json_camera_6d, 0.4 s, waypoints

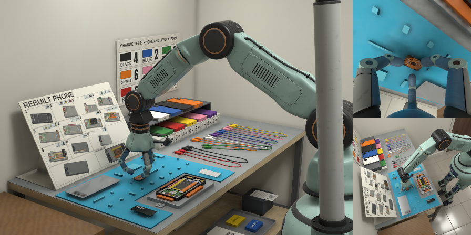R -120 187 1576, -1 97 26, -55 21 -81, 40, tips 0 -28 133, 24 14 133, -24 14 133. Base. Camera 614, 1 -96 -26
{"arm": {"position": [-0.120, 0.187, 1.576], "rotation": [0.834, 0.155, -0.530, -0.552, 0.209, -0.807], "gripper": 0.040, "thumb": [0.000, -0.028, 0.133], "index": [0.024, 0.014, 0.133], "middle": [-0.024, 0.014, 0.133]}, "base": [0.000, 0.000, 0.000]}

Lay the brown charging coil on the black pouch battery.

{"arm": {"position": [-0.120, 0.199, 1.579], "rotation": [0.833, 0.157, -0.530, -0.552, 0.207, -0.807], "gripper": 0.041, "thumb": [0.000, -0.028, 0.133], "index": [0.024, 0.014, 0.133], "middle": [-0.024, 0.014, 0.133]}, "base": [0.000, 0.000, 0.000]}
